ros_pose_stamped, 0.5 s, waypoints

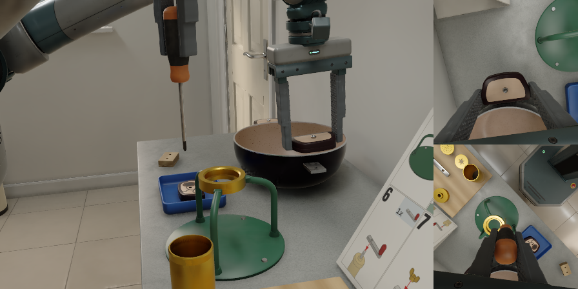R 442 -139 318, 0 0 -100, -59 81 0, 29. L 673 -65 139, 6 0 -100, -100 2 -6, 81. Base. Camera 378 -755 383, 17 93 -32, 98 -19 -4
right_pose: {position: {x: 0.4418, y: -0.1388, z: 0.3178}, orientation: {x: 0.312, y: -0.950, z: 0.002, w: 0.002}}
right_gripper: {position: 0.0286}
left_pose: {position: {x: 0.6727, y: -0.0649, z: 0.1389}, orientation: {x: -0.700, y: 0.714, z: -0.024, w: 0.021}}
left_gripper: {position: 0.0805}
base: {forward: 0.0000, left: 0.0000, turn_left: 0.000}

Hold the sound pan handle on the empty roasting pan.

right_pose: {position: {x: 0.4421, y: -0.1383, z: 0.3181}, orientation: {x: 0.312, y: -0.950, z: 0.002, w: 0.002}}
right_gripper: {position: 0.0000}
left_pose: {position: {x: 0.6897, y: -0.0007, z: 0.1195}, orientation: {x: -0.705, y: 0.707, z: -0.034, w: 0.035}}
left_gripper: {position: 0.0726}
base: {forward: 0.0000, left: -0.0001, turn_left: 0.000}
